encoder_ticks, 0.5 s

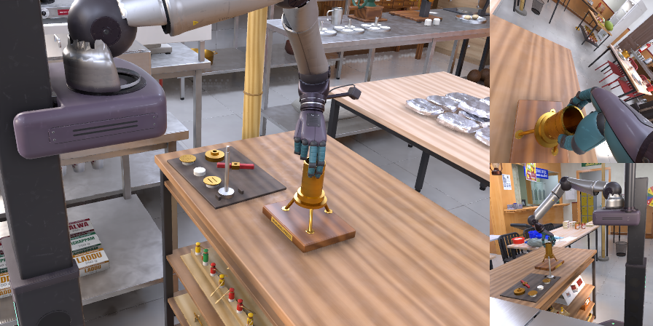R joints 10 78 34 70 119 -82 -14, 553 -12 174, 0 0 -100, -55 -83 0, 47, tips 16 15 124, 24 77 125, 6 76 125, -10 43 56, -22 41 51. Torso joints 936. Base. Camera -172 -894 750, 46 77 -45, 87 -49 5
2166,2935,2439,2846,3397,1118,1886,47,16,15,124,24,77,125,6,76,125,-10,43,56,-22,41,51,936,0,0,2048

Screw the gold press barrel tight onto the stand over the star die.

2281,3026,2523,2646,3724,1038,2363,32,17,39,119,23,66,123,6,67,122,-10,43,55,-21,41,52,933,0,0,2048
